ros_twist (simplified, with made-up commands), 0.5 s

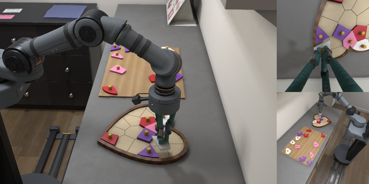R 677 -145 882, 0 0 -100, -67 74 0, 14. Base. Camera 651 -956 1622, -6 83 -56, 100 7 0

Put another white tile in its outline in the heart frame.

twist: {linear: {x: -0.001, y: 0.007, z: -0.049}, angular: {x: 0.00, y: 0.00, z: -0.02}}
gripper: {position: 0.008}
cmd_vel: {linear: {x: 0.000, y: -0.001}, angular: {z: 0.000}}
